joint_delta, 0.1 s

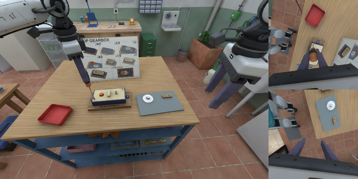R joints 103 58 -83 110 -76 105 -20, 409 -270 1089, 0 0 -100, 96 -27 0, 71. L joints 107 41 -94 83 -78 99 -15, 518 242 1081, 0 0 -100, 84 54 0, 29. Torso joints 397. Camera 151 3 1369, 71 2 -70, 3 -100 0

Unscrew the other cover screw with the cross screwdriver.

R500499500499500500500500 L505501489501504494793471
